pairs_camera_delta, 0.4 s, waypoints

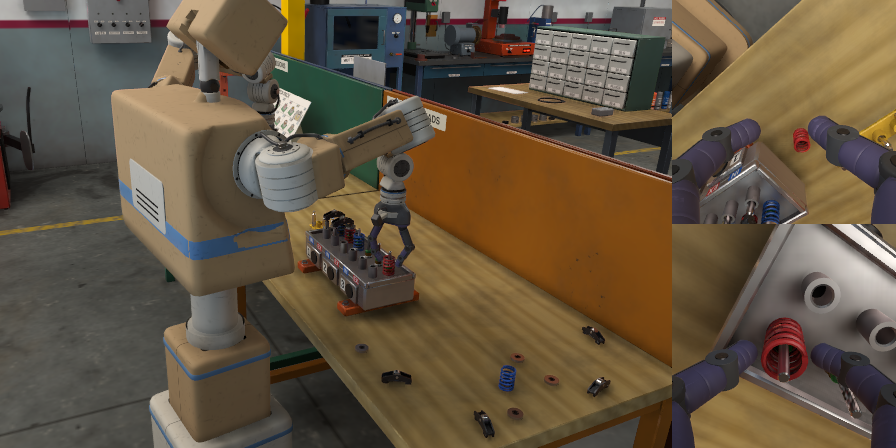R 128 83 1497, -2 93 37, -82 -23 53, 35, tips 0 -26 145, 0 25 146. L -199 -137 1744, -3 93 36, 19 -35 92, 31, tips 0 24 146, 0 -23 147. Base. Camera 750, 3 -93 -37

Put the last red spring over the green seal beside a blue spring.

R: position x=+8 y=-35 z=-57 grip=+2 thumb thumb_x=+0 thumb_y=-1 thumb_z=+1 index index_x=+0 index_y=+0 index_z=+0 | L: position x=+37 y=+36 z=+15 rotation rx=-0.2 ry=+2.3 rz=+1.0 grip=+8 thumb thumb_x=+0 thumb_y=+4 thumb_z=+0 index index_x=+0 index_y=-4 index_z=+0 | base forward=+0 left=+0 turn_left=+0.0
